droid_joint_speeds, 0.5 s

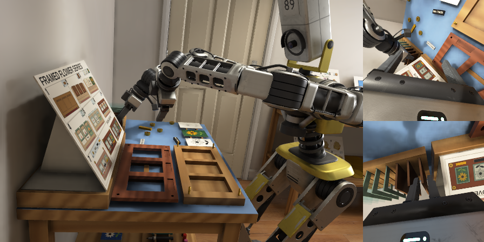R joints 108 41 -122 80 -104 50 -121, 637 -296 82, 56 -11 -82, 19 98 0, 20. L joints 99 9 -93 61 -50 60 -138, 534 -108 191, -2 -71 -71, 2 71 -71, 98. Torso joints 287. Base. Camera 783 739 403, -36 -89 -28, -93 34 10

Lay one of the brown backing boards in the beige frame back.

[0.04, 0.01, 0.02, 0.00, 0.03, 0.04, -0.04, 1.00, 0.00, -0.01, 0.00, 0.00, 0.00, 0.00, 0.00, 0.11, 0.000, 0.000, 0.000, 0.000]
